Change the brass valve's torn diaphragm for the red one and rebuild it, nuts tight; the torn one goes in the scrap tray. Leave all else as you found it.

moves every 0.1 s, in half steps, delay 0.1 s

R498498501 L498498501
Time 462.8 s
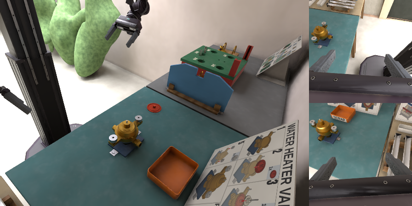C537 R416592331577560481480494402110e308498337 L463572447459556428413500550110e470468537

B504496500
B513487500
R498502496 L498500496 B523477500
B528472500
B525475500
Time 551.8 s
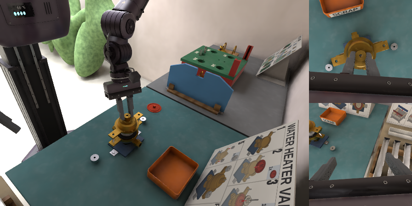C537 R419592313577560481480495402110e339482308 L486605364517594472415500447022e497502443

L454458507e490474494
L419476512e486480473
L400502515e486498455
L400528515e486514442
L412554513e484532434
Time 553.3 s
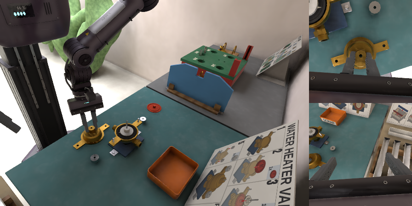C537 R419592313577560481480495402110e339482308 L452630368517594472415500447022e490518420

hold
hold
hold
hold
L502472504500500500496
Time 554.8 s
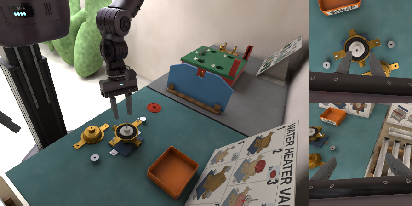C537 R419592313577560481480495402110e339482308 L484606364517594472415500447038e496501442

hold
L499498503500500500500
L499498503
L501504502
L501524502
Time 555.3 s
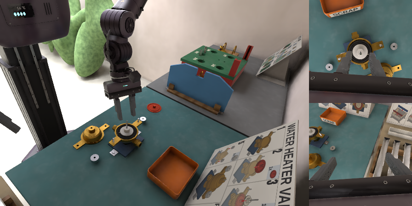C537 R419592313577560481480495402110e339482308 L486606364517595473415500447038e497501442

L499546503e500520482
L498554501e501528479
L498550501
L499540503
L499526503e504528498
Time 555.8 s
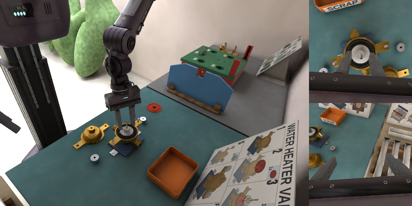C537 R419592313577560481480495402110e339482308 L486619363517595473415500447038e497507438

L500510504
L500502504
hold
L498498501500500500494
hold
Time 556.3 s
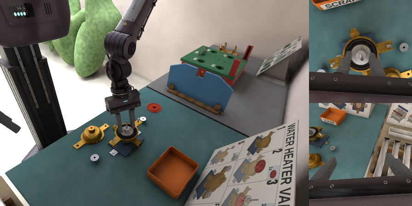C537 R419592313577560481480495402110e339482308 L486621364517595473415500447038e497511438

L499498503
hold
hold
L499500503500500500494
hold
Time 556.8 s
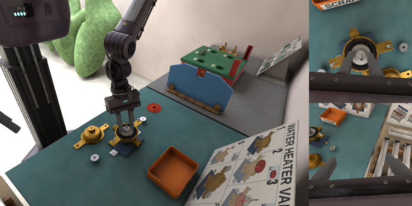C537 R419592313577560481480495402110e339482308 L486621363517595473415500447026e497511438

L499498503500500500494
hold
L499498503498500501494
hold
hold
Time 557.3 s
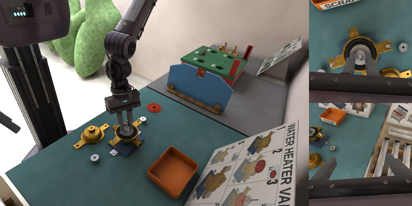C537 R419592313577560481480495402110e339482308 L486621363517595472415500447021e497511438

hold
hold
L499478503
L498458510
L490456539500498500500
L480468566500496500500
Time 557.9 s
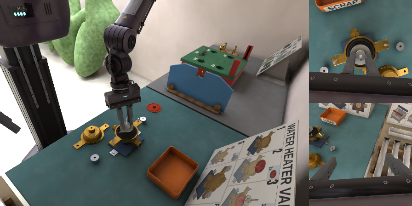C537 R419592313577560481480495402110e339482308 L485616365517595472415499447021e498508441

L476490584500496500500
L472512591500496500500e511514562
L473532588500496500500e512542563
L476548577500496500500e509562567
L481564559500496500500e504580556
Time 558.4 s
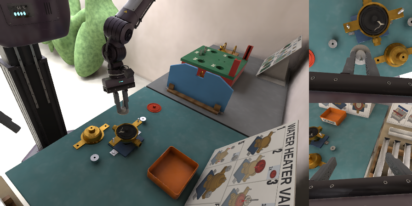C537 R419592313577560481480495402110e339482308 L478618387518595473417499444021e501509458

L486574543500496500500e498576537
L493568526e497554517
L498550510500498500500e497542508
L499534503e499532507
L498522501498500501517e496522506
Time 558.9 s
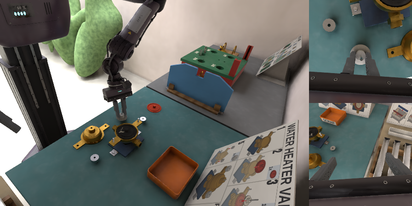C537 R419592313577560481480495402110e339482308 L476635395519595474419500441021e501527466

L498510501e496514505
L499502503e498504501
L499500503500500500500
hold
hold
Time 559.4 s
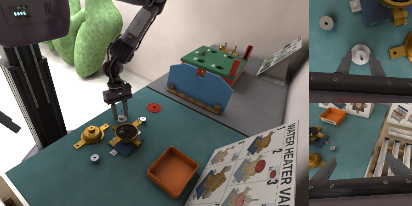C537 R419592313577560481480495402110e339482308 L476637395518595473419499442038e500530468

hold
hold
L499476503
L499452503500500500494
L499440503
L501436497
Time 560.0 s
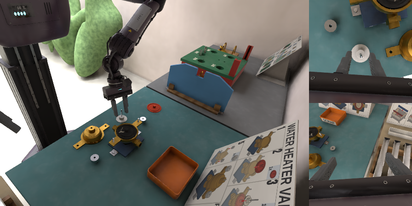C537 R419592313577560481480495402110e339482308 L476630395518595473419499442038e500527469

L508432476499502498500
L515434450498504496500
L522446428496504497496
L525458413496504497500e501478436
L527468408496506497500e500482430
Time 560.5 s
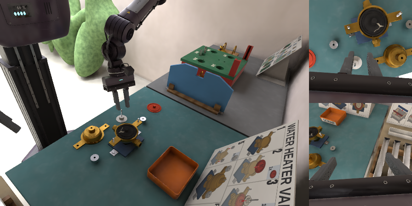C537 R419592313577560481480495402110e339482308 L480614383519594471417499444028e501519464

L527476412495506496500e498488434
L520494434
L512510458496502497500
L506510481497502499500
L503502496
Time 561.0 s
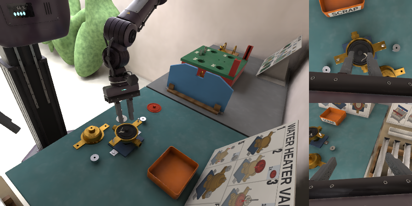C537 R419592313577560481480495402110e339482308 L486612364520592467415500447028e500517449

L501498502
hold
L499502503
L499518503
L499534503
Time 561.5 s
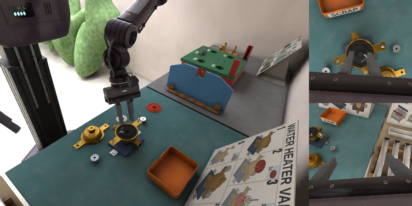C537 R419592313577560481480495402110e339482308 L486612363520592467415500447028e500518449

L499536503
L499530503
L499522503
L499516503
L499508503
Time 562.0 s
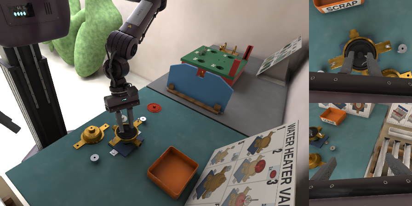C537 R419592313577560481480495402110e339482308 L486621363520592467415500447028e500523447

hold
hold
L499498503500500500497
hold
L501498502
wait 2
L499500503500500500497
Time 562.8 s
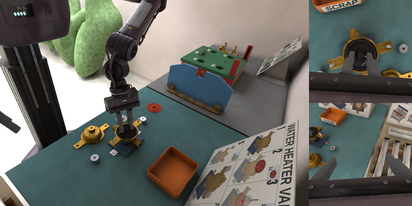C537 R419592313577560481480495402110e339482308 L486622363520592467415500447025e500523447

hold
L499498503500500500497
L499498503
L499498503497500499497
hold
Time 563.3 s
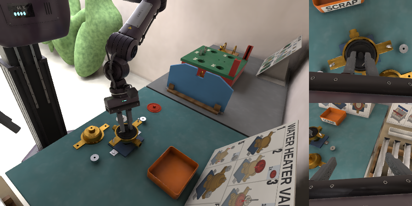C537 R419592313577560481480495402110e339482308 L486622363520592468415500447019e500523447

L499500503500500500497
hold
L501498502500500500497
hold
hold
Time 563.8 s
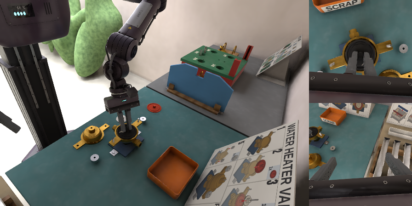C537 R419592313577560481480495402110e339482308 L486622363521592467415500447013e500523447

hold
hold
L507478496500498500500
L519460488500496500500
L546468472500492500500
L571488455500488500500
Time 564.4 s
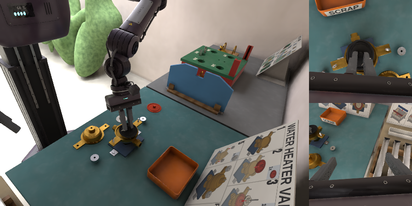C537 R419592313577560481480495402110e339482308 L488617362521592467416500446012e500521447

L582500445500488500500e491500455
L584504444500488500500
L585504446499488498500
L581506448497488499500
L579510448497488499500
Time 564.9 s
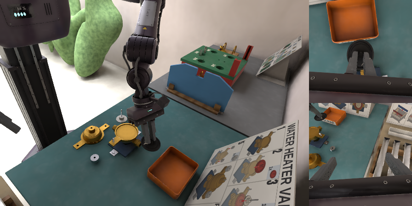C537 R419592313577560481480495402110e339482308 L510617347524592470423500437012e497522436

L576514450499488498500
L558520464500490500500
L536522477500494500500
L518514491499496498500
hold
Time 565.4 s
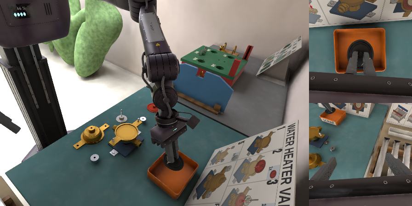C537 R419592313577560481480495402110e339482308 L528622335527592473429500429012e489529421

hold
hold
L496512505
L493526508
L495524507
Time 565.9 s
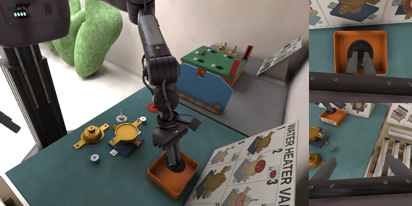C537 R419592313577560481480495402110e339482308 L528624335528592473430500429012e489530420

L498518505
L499524503
L499534503
L497532504
L497522504
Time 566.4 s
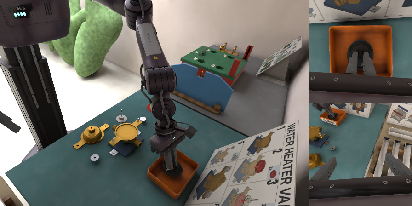C537 R419592313577560481480495402110e339482308 L528632335528592473430500429012e487535419

L500510504
hold
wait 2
L497498504500500500516
hold
hold
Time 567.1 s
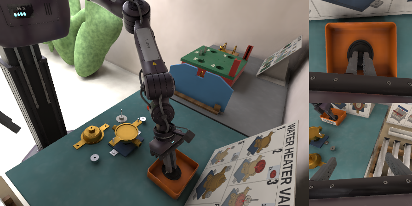C537 R419592313577560481480495402110e339482308 L528635335528592473430500429012e486537418

hold
hold
hold
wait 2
L499474503
L498450510
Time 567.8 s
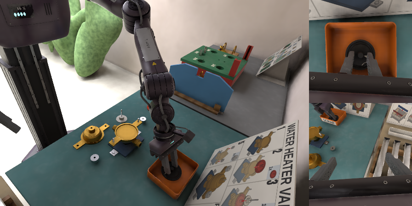C537 R419592313577560481480495402110e339482308 L527635335528592473430500429028e486537418

L494446537500496500500
L488458569501492502500e543460566
L484474591501488502500
L481488604501488502500
L479496609501488502500
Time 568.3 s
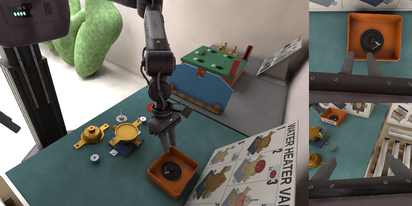C537 R419592313578560481480495402110e339482308 L525624351529592475435500424028e496527433

L481498608502488504500
L479500609502488504500
L481500608501488502500
L481502608503488501500
L481500608504488503500e495490579
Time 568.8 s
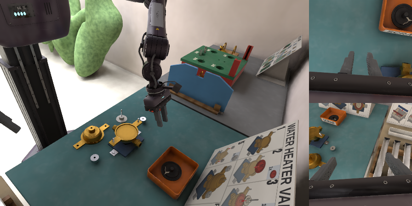C537 R419592313577560481480495402110e339482308 L520623380530593479444500417028e501524459

L481500608502488504500e489490584
L480500607501488502500e485492589
L480502607501488502500
L482504601502488504500
L484512580502490504500
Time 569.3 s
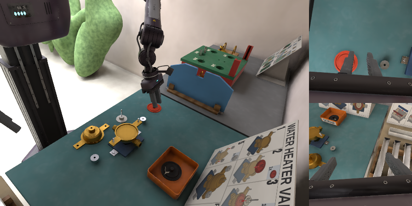C537 R419592314577560481480495402110e339482308 L514624410530594484454500411028e497522485

L487516554501494502500
L494512528
hold
hold
hold
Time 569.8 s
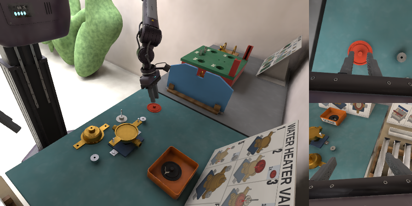C537 R419592314577560481480495402110e339482308 L512626419530594485457499410028e493523495

hold
hold
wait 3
L498518501
L498534501
L501536502
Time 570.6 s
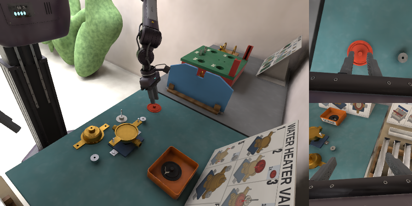C537 R419592314577560481480495402110e339482308 L512629419529594486457500410028e493524495

L501530502
L499522503
L498516501
L498508501
hold
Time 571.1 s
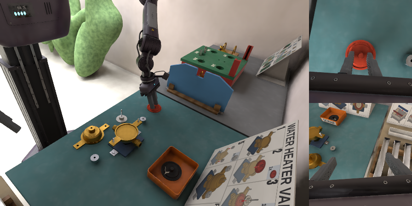C537 R419592314577560481480494402110e339482308 L513636419530594485457500410028e494527492

hold
L498498501500500500497
hold
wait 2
L499500503500500500497
hold
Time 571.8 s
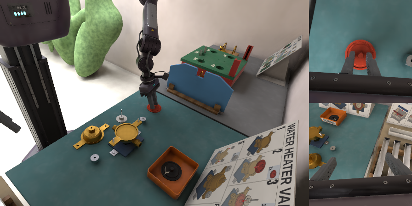C537 R419592314577560481480495402110e339482308 L512636419530594485457500410022e494527492

L499500503500500500497
L498498501
L498498501499500498497
hold
L498500501500500500497
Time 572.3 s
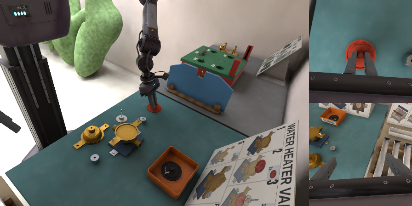C537 R419592314577560481480495402110e339482308 L513636419530594485457500410016e494527492

hold
L500498500500500500497
hold
hold
L498500501500500500496
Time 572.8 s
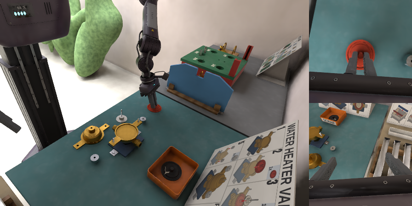C537 R419592314577560481480495402110e339482308 L513636419530594485457500410012e494527492

L498500501500500500509
L498494501500500500509
L496468497500504500500
L493440490500512500497e496474511
L482422469500518500509
L473420447500522500500
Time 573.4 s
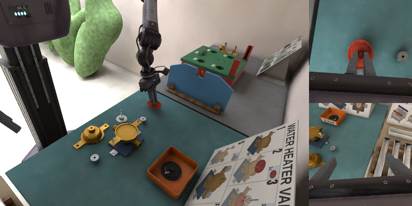C537 R419592314577560481480494402110e339482308 L512628417529594483452500413011e493524494

L465432426500524500497
L457448412500524500500
L454464405502524499509e532486408
L452476401500526500500e528486401
L452484401500526500500
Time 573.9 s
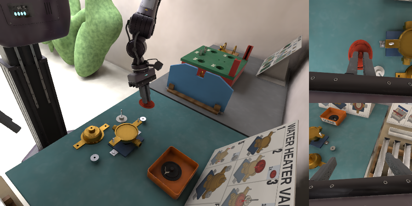C537 R419592313577560481480494402110e339482308 L501613394525594478433500426010e499519480

L450490402500524500497
L450498402498524501500
L453506407498524501509
L466516428497520499500
L476522454498514501500e494510449
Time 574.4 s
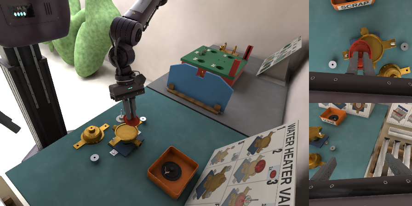C537 R419592313577560481480495402110e339482308 L488612367519594472418500443010e501519453

Re497504499 L487516480498506501509
L496502497e498500492
Le501506502
hold
hold
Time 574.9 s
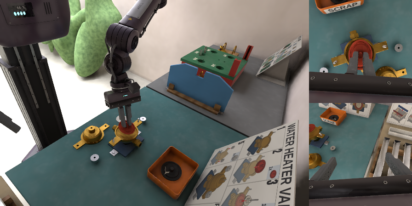C537 R419592313577560481480495402110e339482308 L486615363517594471415499447010e500520446

hold
L499516503
L498530505
L498530505
L499522503
hold
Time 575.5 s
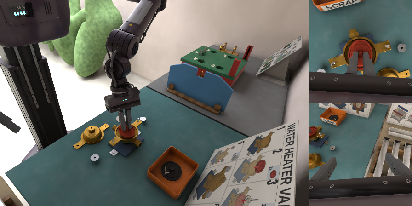C537 R419592313577560481480495402110e339482308 L486620363517594471415499447011e500523446

L499502503500502500509
hold
L499502503500500500500
hold
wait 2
L499502503500500500517
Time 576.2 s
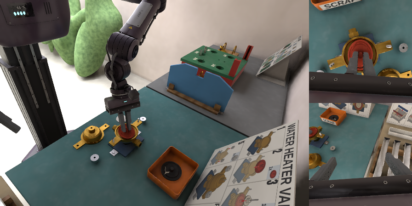C537 R419592313577560481480495402110e339482308 L486622363518594471415500447011e500524446

hold
hold
hold
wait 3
L498476505500498500510
L497458515
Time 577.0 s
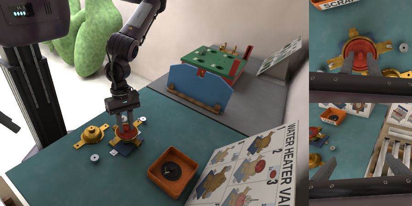C537 R419592313577560481480495402110e339482308 L486622363517594471415500447028e500524446

L489468544500496500500
L479486573502494499500
L475498587502494499500
L474508590501492502500e505496558
L474514585501492502500e500504556
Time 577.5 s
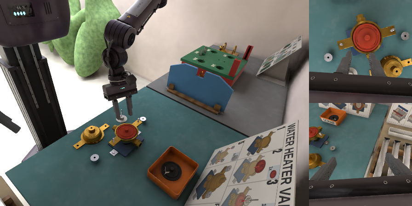C537 R419592313578560481480495402110e339482308 L482616377519594472417500444038e501521456

L477514579501494502500e496508558
L483520560500496500500
L489524535502496499500
L493516517
hold
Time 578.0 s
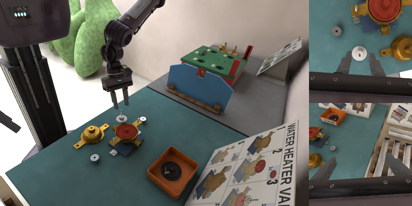C537 R419592314577560481480494402110e339482309 L476621395520595474421500439038e501523469

L501500502
hold
L499502503
L498522501
L498546501
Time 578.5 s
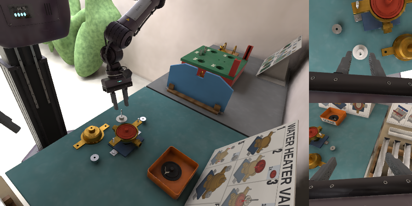C537 R419592313577560481480495402110e339482309 L476622395520595475421500439038e501524469

L499556503
L501552502
L499538503
L499524503
L499512503
